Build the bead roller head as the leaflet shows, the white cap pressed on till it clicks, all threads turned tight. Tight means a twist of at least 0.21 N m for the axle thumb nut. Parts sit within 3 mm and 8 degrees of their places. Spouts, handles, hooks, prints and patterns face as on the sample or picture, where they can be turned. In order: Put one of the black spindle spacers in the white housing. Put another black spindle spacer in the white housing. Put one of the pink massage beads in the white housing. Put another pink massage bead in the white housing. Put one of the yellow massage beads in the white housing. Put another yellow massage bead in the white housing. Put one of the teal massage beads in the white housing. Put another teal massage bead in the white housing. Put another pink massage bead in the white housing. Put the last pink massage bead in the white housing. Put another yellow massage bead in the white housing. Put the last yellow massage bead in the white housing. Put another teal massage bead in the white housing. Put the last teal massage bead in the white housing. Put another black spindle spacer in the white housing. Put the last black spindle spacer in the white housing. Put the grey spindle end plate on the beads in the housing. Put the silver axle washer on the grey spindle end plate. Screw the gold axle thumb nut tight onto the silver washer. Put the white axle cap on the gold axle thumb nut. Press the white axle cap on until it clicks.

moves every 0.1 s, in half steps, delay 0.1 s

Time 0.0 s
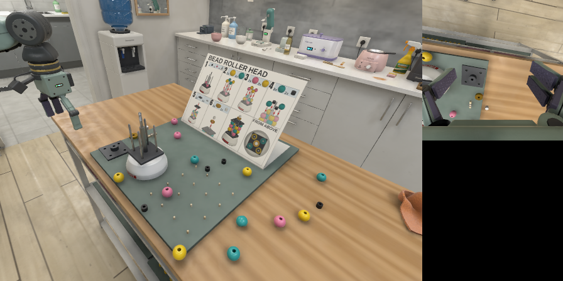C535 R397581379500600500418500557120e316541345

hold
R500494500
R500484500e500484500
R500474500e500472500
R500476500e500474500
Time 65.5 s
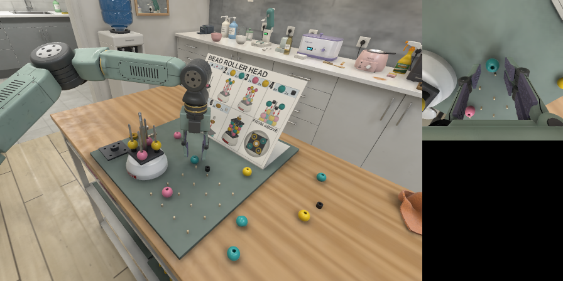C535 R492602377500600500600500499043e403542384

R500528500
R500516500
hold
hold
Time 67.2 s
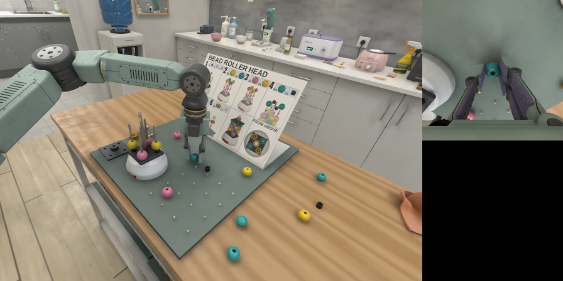C535 R492603377500600501600500499026e402543385

R469424486499508502500
R462414482499508502500e472484497
R457412481499508502500e473498502
R456412483499510502500e472486497
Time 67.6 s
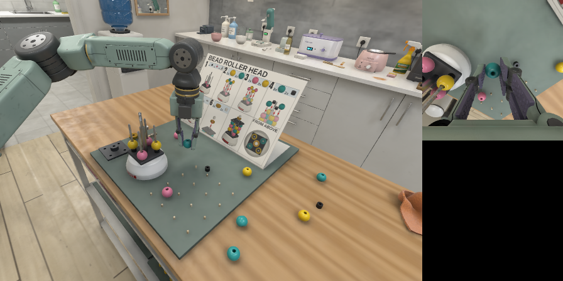C535 R486586374500600501600500494026e397537383

R456410480499510502500
R457412479499508502500
R449418476500510500500
R439428473500510500500
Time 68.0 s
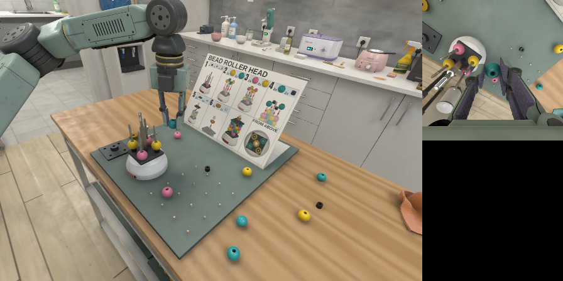C535 R476567369500600500599500487026e390531381

R431454470499508502500
R428474468499508502500
R439490473499508502500
R456496480e467512504
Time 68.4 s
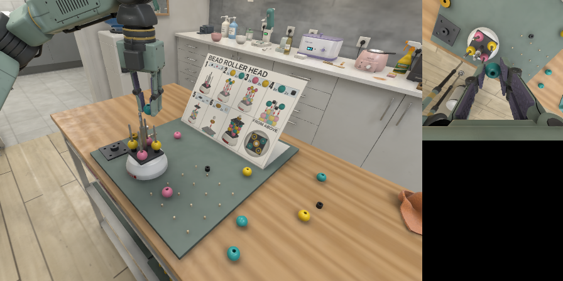C535 R462556363501600501598500481026e379527378

R477500491e486510503
Re496504502
R500502500
hold
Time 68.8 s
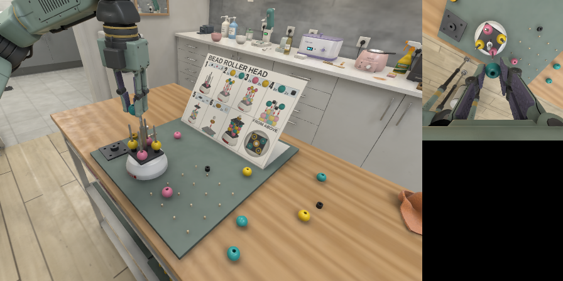C535 R456555360500600500598500479026e374528379

hold
hold
R500520500
R500540500
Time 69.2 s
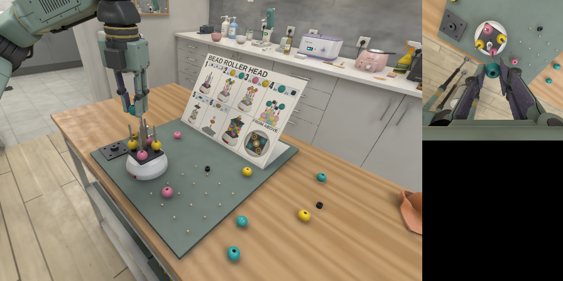C535 R456556360500600500598500479026e375528379

R499550502
R499548502
R500542500
R500530500
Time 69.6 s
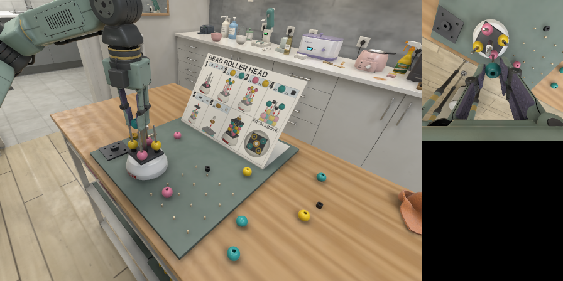C535 R456566361500600500598501479026e373532381

R500532500
R500542500
R500552500
R500556500
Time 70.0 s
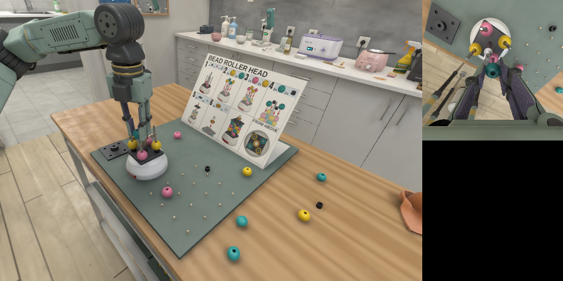C535 R456575361500600500598500479026e372536382

R500550500
R500540500
R500522500
hold
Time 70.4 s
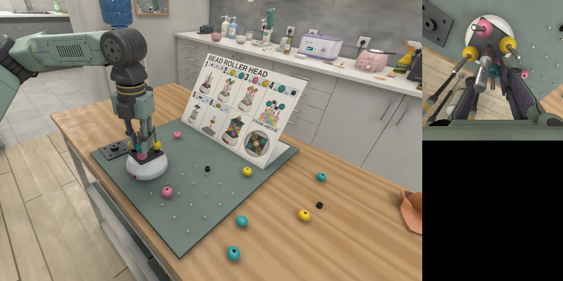C535 R456585361500600500598500479026e371540384

hold
hold
R500500500500502500510
R500500500500502500509
hold
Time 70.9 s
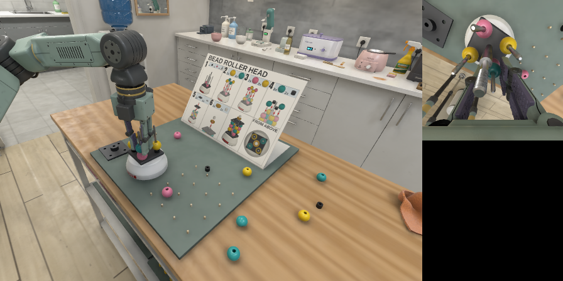C535 R456585361500600500598500478029e370541384

hold
R500496500
R500480500
R500460500e505488496
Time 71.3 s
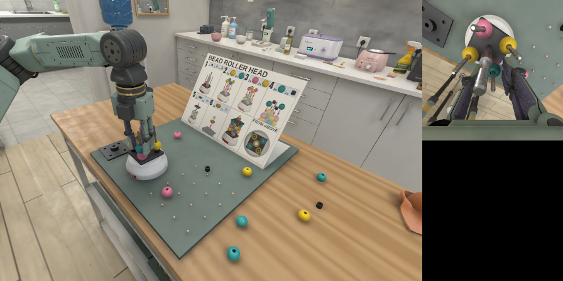C535 R456584361500600500597500478035e370540384

R500436500e507478492
R500416500e510466487
R501404498e513458482
R504408493
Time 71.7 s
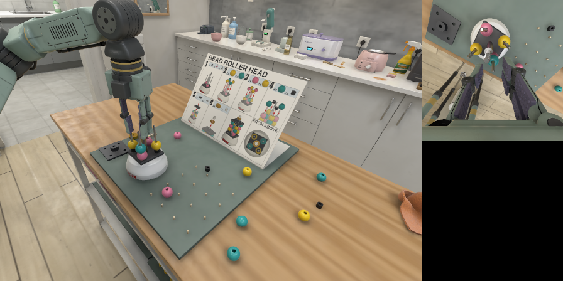C535 R456569361500600500598500478035e372535382

R516444465
R529490436500502500500
R535530426
R532558431500502500500e543506507
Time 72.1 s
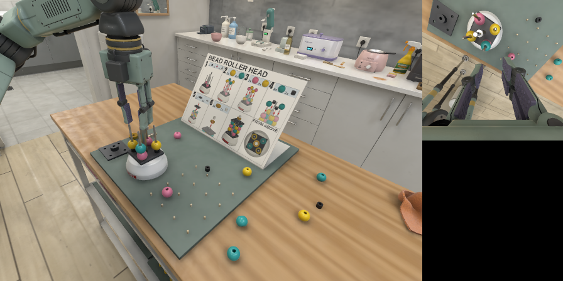C535 R460560351500600501597500477035e378527379

R529570433498504499500e557536522
R530572431e562540521
R531570432500502500500
R529568433500502500500e567526505
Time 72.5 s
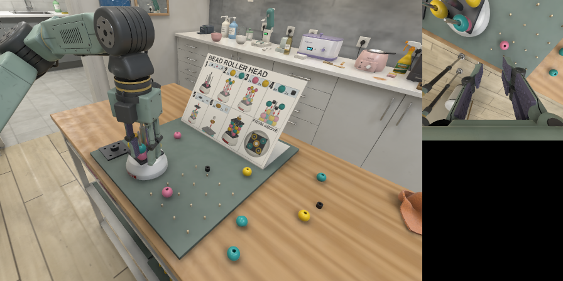C535 R467575337500600500597500475035e389532381

R530568431498504499500e576542509
R530568434498504499500e573534502
R528564438
R526560441500502500500
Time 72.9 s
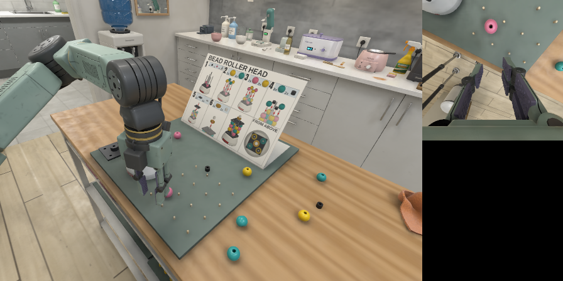C535 R473590322499600500596501473035e405538382

R521546454
R513530471498502499500
R507514485
hold
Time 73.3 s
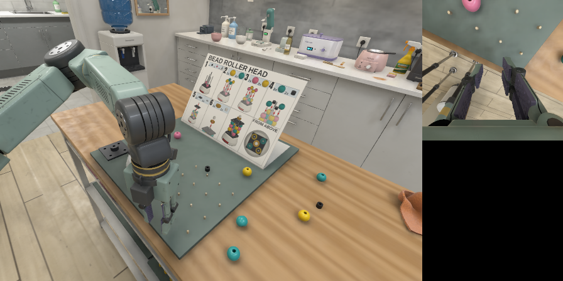C535 R477599313499600500596501471035e416539379

R500500500
hold
hold
B502496500
B504489500
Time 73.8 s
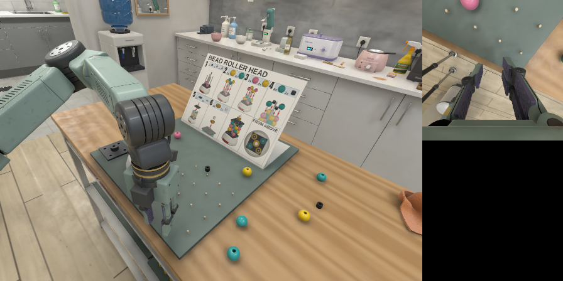C535 R477599313500600500596500471035e416539379

B507481500
B510474500
B512468500
B514464500
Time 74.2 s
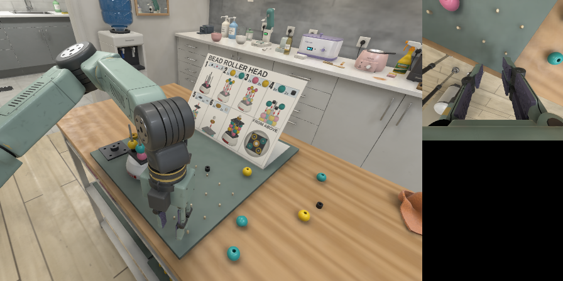C535 R487599311500600500596500471035e423539377

B515462500
B514462500
B514463500
B513466500
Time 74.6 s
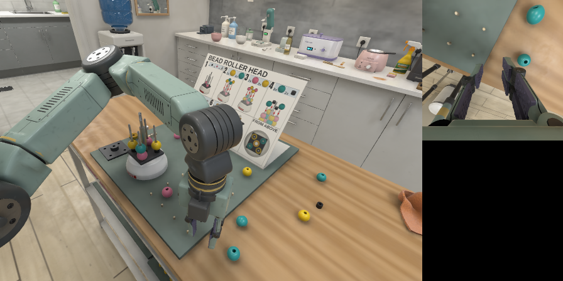C535 R504599307500600500596500471035e440539373

B512470500
B510475500
B507482500
B503491499
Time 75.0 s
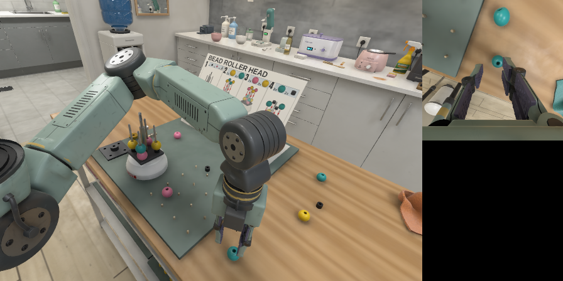C535 R517599304499600500596500471035e454539370

hold
hold
hold
hold
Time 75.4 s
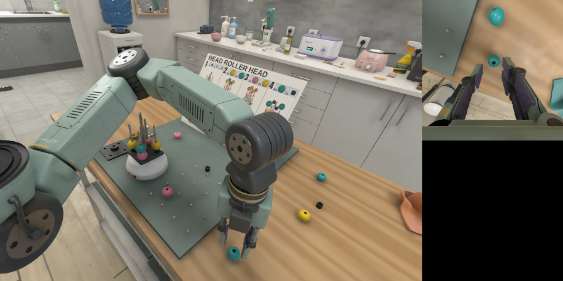C535 R518599303500600500596500471035e457539369

hold
hold
R502514501500500500508
R504528500
R503536499
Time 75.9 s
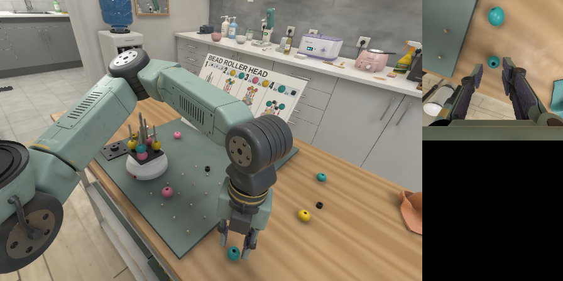C535 R518601303500600500596500471038e457540369

R502536501
R500532500
R500526500
R500516500
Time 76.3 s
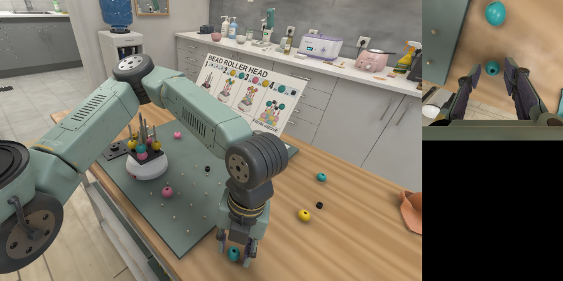C535 R519608303500600500596500471043e458543370

hold
hold
hold
R500500500500500500475
hold
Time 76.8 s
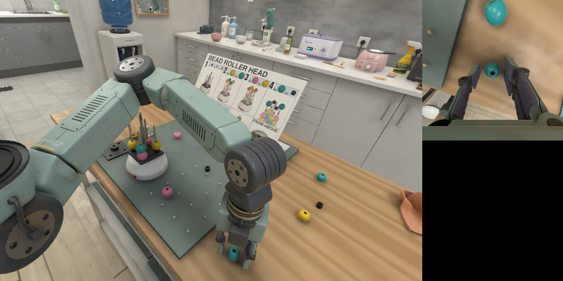C535 R519610303500600500596500471043e459543370

hold
hold
hold
hold
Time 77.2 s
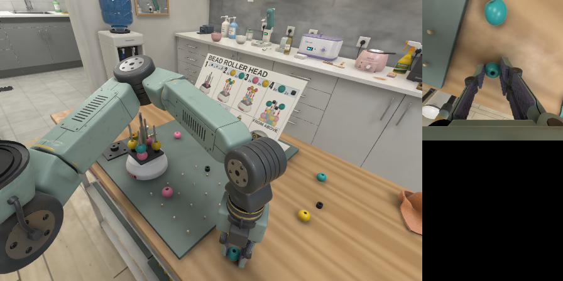C535 R519610303500600500596500471027e459543370

hold
hold
R500490500
R496472502
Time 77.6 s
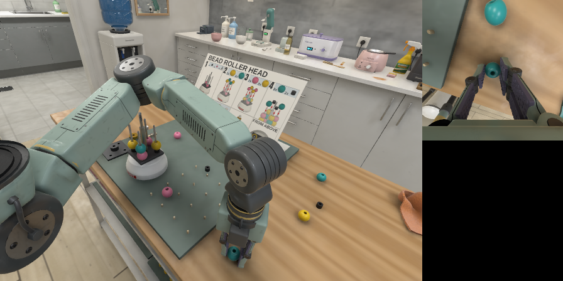C535 R519610303500600500596500471026e459543370

R490458513500498500500
R476452528500494500500
R464450544500490500500e437490516
R453448556500488500500e421494518
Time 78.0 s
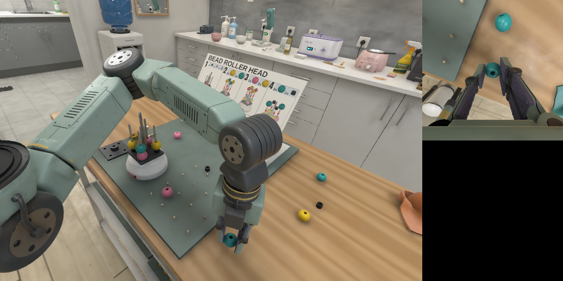C535 R515600307500600500597500474026e453540371

R446448563501486503500e414494516
R444446567501486503500
R444448567501486503500
R444448567501486503500
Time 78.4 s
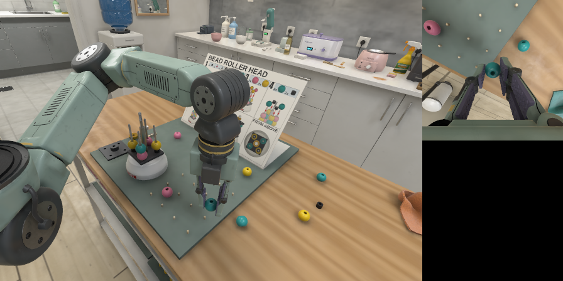C535 R504588321500600500599500484026e434539374

R445448565500486500500
R445448565500488500500
R444446567501486503500e430506493
R445446568501486503500
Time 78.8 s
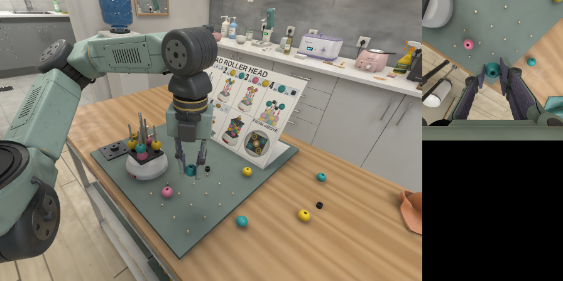C535 R491577335501600499600499494026e414539374

R447448566501486503500
R443446568502486501500e425474466
R444448567502486501500e429470462
R445450565500486500500e442482468
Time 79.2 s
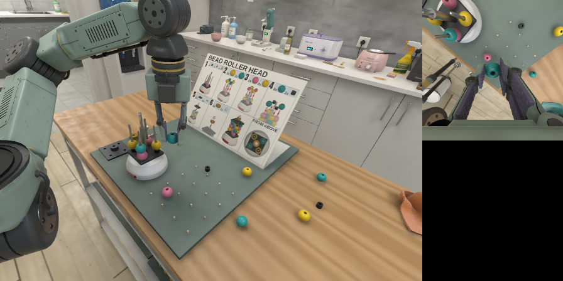C535 R479565350500600500600500505026e399538370

R444456569500486500500e442476461
R439464575501486503500e444480462
R438476572502486501500e454498472
R441490572502486501500e453492465
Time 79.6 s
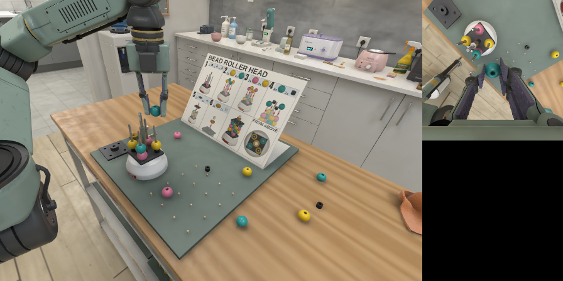C535 R466556365500600499599500515026e386534362

R449498562502490501500e461488467
R462500545502492501500
R479500527
R493502512
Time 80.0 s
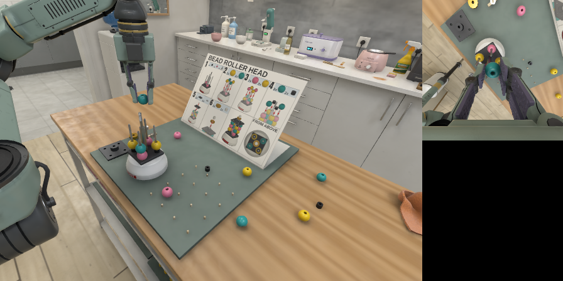C535 R456555377500600500597500523026e378533356

R499500502
hold
hold
R500520500
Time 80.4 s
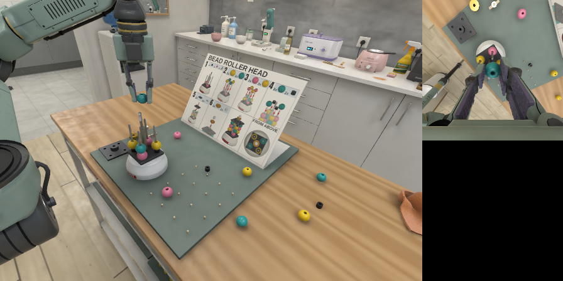C535 R456555377500600500597500523026e377533356

R498540499
R498550499
R498550499
R498540499
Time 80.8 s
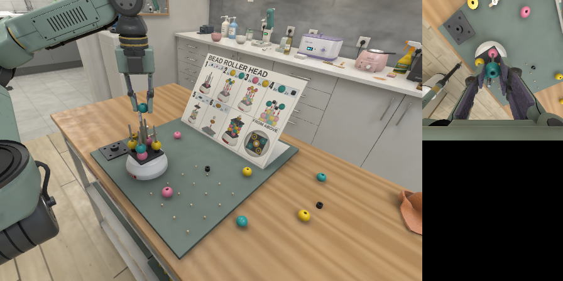C535 R456564377500600500597500523026e375537356

R500530500e489500491
R500534500e487488483
R498542499e488498488
R500552500
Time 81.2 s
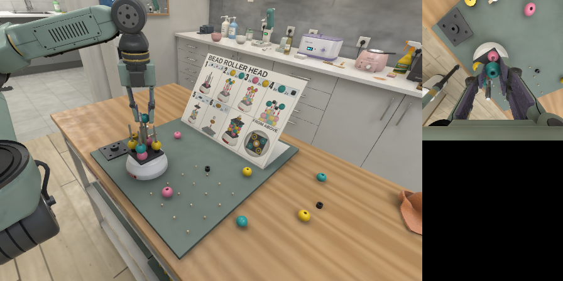C535 R455572377499600500597501523026e373538355

R500554500
R500550500
R500538500
R500522500
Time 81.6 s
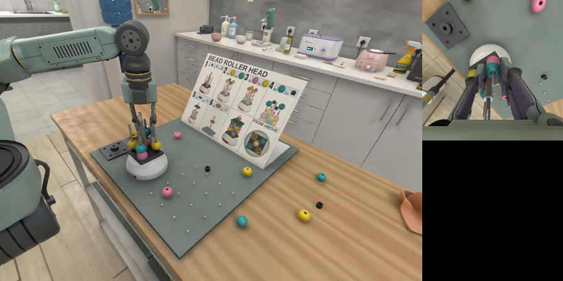C535 R455583377500600500597500523026e371542355

hold
hold
hold
hold
R500500500500500500510
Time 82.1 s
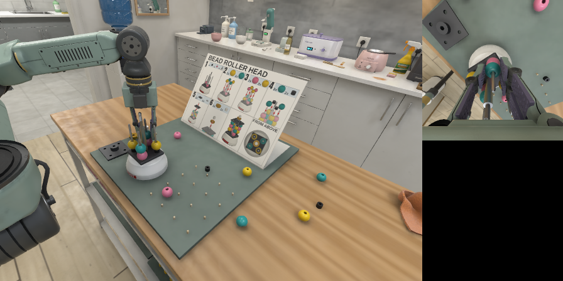C535 R455585377500600500597500523026e370543355

R500500500500500500509
hold
hold
R500496500
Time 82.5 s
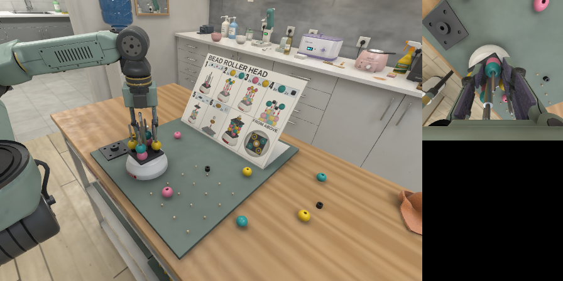C535 R455585377500600500597500523035e370543355

R500478500
R500454500
R500428500
R501408503
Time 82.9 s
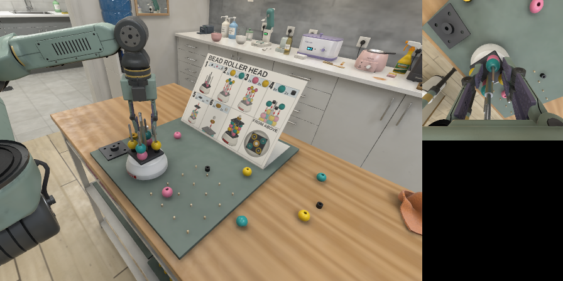C535 R455578377500600500597500523035e371541355

R505402508500504500500
R510410518500510500500
R521446538499522502500
R531484558499532502500e551510543
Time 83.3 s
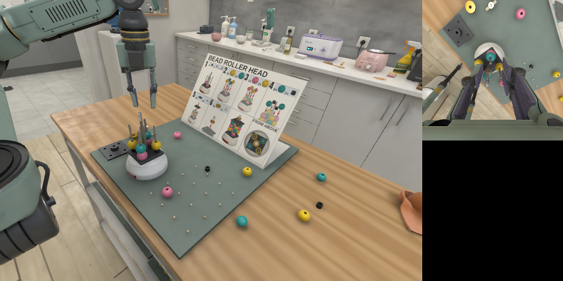C535 R457558380500600500598500518035e376531354

R535518563500536500500
R531540553500538500500
R524556545500538500500e520532528
R522566541503538499500e511520516
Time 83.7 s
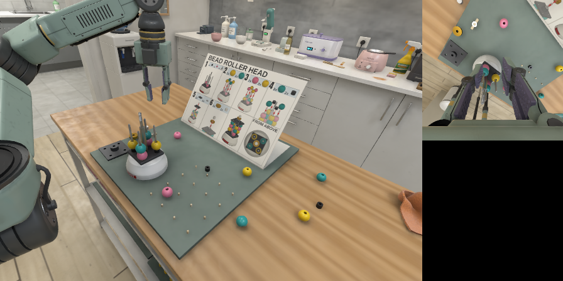C535 R464562392500600499599500490035e386536363

R520570540503538499500e508522514
R520568537501538498500
R521570538501538498500
R521570538500538500500e516528519
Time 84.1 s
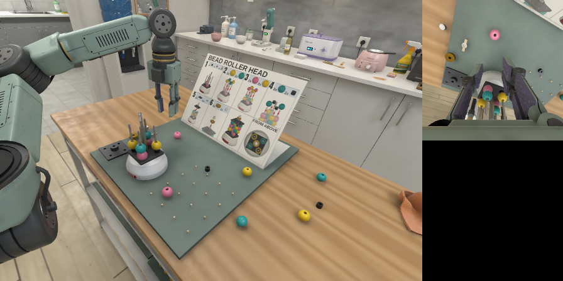C535 R468577401500600499593500462035e388542367

R521568538500538500500e516512512
R519562535501536498500
R516554531503530499500
R513540522503522499500
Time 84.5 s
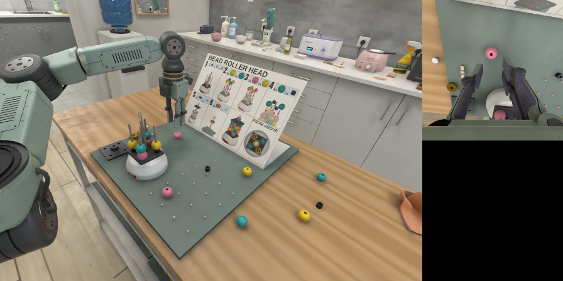C535 R473592409500600499579500438035e392547371

R507522511500512500500
R502506504500504500500
hold
hold
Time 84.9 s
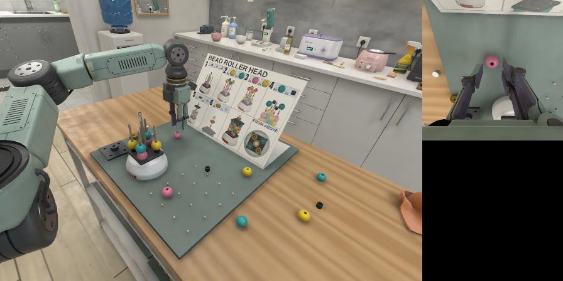C535 R474596411499600499573500432035e394551373

R497514501500500500508
R496528500
R496536500
R498534499
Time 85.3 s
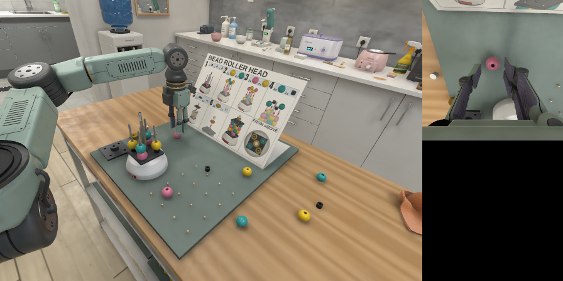C535 R473600411499600500573500432043e394552373

R500532500
R500526500
R500514500
hold
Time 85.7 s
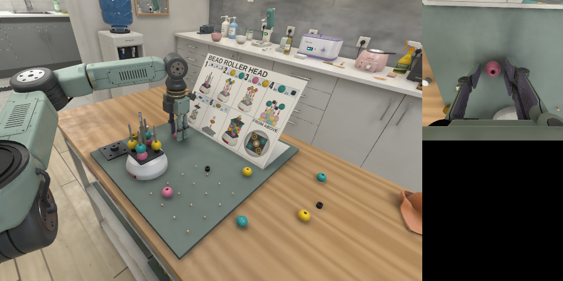C535 R473606411499600499573500432043e393555373

R500500500
hold
R500500500501500498475
hold
R500500500500500500500
hold
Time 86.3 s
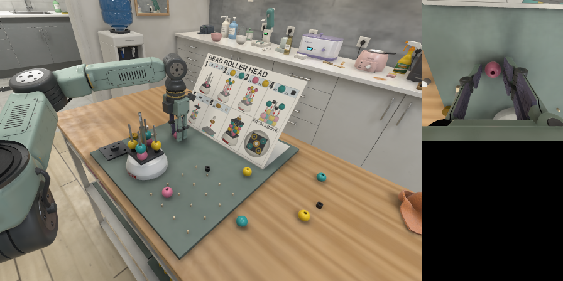C535 R473606411500600500573500432036e392556373

hold
hold
hold
hold
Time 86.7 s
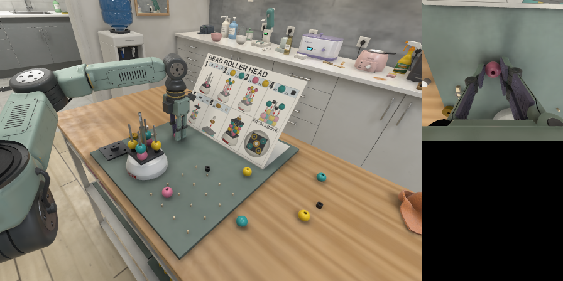C535 R473606411500600500573500432027e392556373

R500498500
R499482497
R499464495500502500500
R497448486500506500500
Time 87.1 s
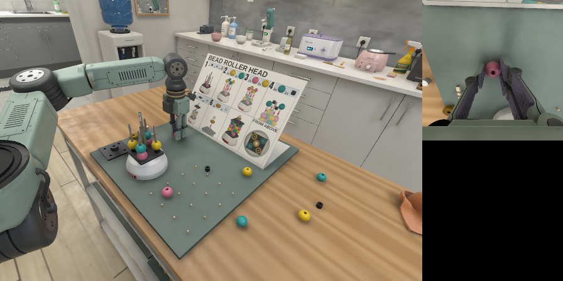C535 R473605411500600500573500432026e392555373

R493438473500512500500
R491428457500518500500
R489422449499522502500
R488420446499524502500
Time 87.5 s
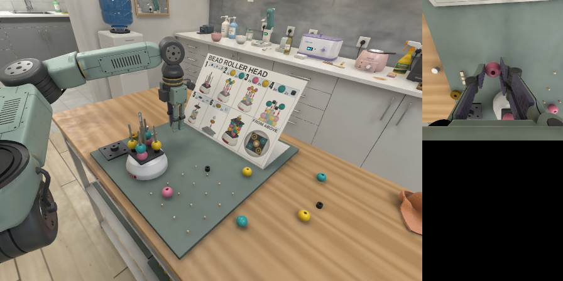C535 R472592405500600500567500426026e390549370

R487420443497524501500
R487420441497524501500
R487420443500524500500
R487422441500524500500
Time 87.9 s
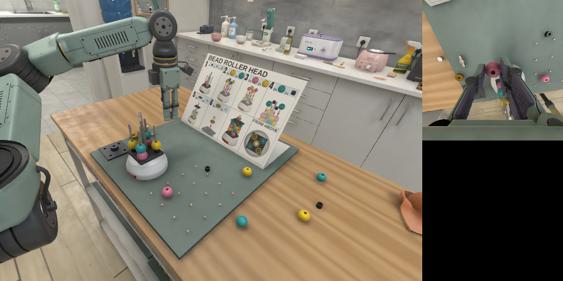C535 R469574393500600500553500415026e388541366

R487424436497526501500
R486440431497526501500
R485458428497524501500
R486476438499518502500
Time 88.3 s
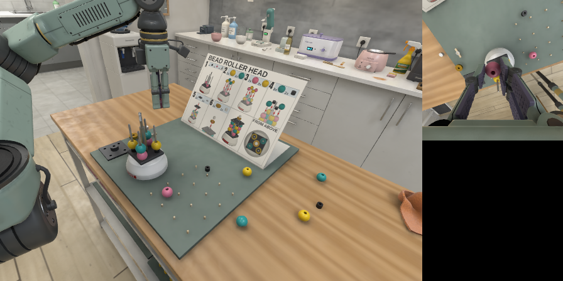C535 R466559379500600500536500407026e386535362

R491492457499510502500
R496498476497506501500
hold
hold
